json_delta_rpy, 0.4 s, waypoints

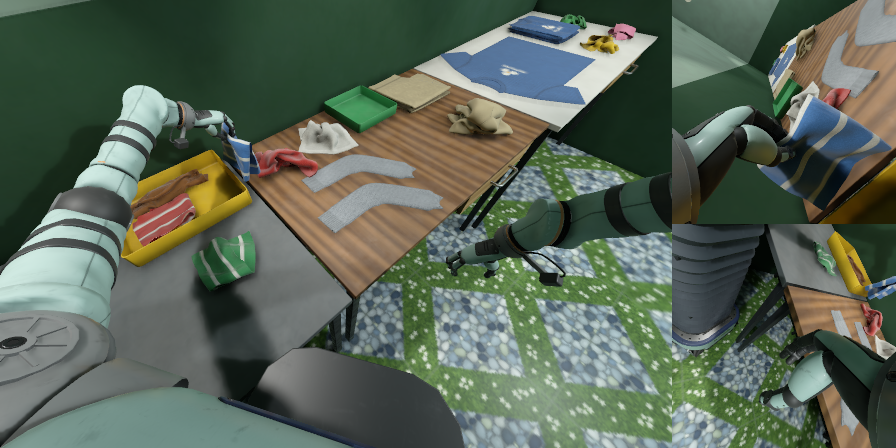R 423 -209 853, 0 -24 -97, 2 97 -24, 53, tips 13 7 104, 18 72 106, 3 72 105. L 642 489 956, 30 0 -96, -78 57 -24, 1, tips 11 -36 104, 17 -49 104, 4 -49 106. Base. Head 14 49. Camera 122 21 1382, 56 16 -81, 25 -97 -2

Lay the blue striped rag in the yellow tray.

{"right": {"position": {"x": -0.1, "y": -0.1, "z": 0.0}, "rotation": {"roll": 0.0, "pitch": -0.1, "yaw": 0.0}, "thumb": {"thumb_x": 0.0, "thumb_y": -0.1, "thumb_z": 0.0}, "index": {"index_x": -0.1, "index_y": 0.5, "index_z": -0.1}, "middle": {"middle_x": 0.0, "middle_y": 0.2, "middle_z": 0.0}}, "left": {"position": {"x": 1.8, "y": -1.1, "z": -22.8}, "rotation": {"roll": -1.4, "pitch": -0.7, "yaw": -0.5}, "grip": 0.00, "thumb": {"thumb_x": 3.6, "thumb_y": -17.0, "thumb_z": -7.2}, "index": {"index_x": -0.3, "index_y": 8.1, "index_z": -3.0}, "middle": {"middle_x": 0.2, "middle_y": 7.3, "middle_z": -3.3}}, "head": {"pan": -0.1, "tilt": 0.0}}
